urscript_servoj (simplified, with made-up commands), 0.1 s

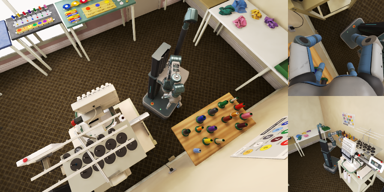R joints 89 -28 -25 112 -18 91 -134, 185 -340 167, 2 -4 -100, -2 100 -4, 121, tips 0 -69 158, 71 0 158, 0 71 158, -71 0 158. Torso joints 590. Base. Camera 228 -828 1338, -22 31 -93, 81 59 1
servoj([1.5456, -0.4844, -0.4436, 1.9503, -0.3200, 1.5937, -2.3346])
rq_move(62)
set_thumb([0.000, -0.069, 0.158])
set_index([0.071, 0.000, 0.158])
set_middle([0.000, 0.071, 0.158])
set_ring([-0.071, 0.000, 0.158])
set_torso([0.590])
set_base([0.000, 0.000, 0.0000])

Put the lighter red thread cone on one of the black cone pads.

servoj([1.3121, -0.3642, -0.5432, 1.9695, -0.2803, 1.5953, -2.1820])
rq_move(93)
set_thumb([0.000, -0.058, 0.158])
set_index([0.060, 0.000, 0.158])
set_middle([0.000, 0.060, 0.158])
set_ring([-0.060, 0.000, 0.158])
set_torso([0.591])
set_base([0.000, 0.000, 0.0003])
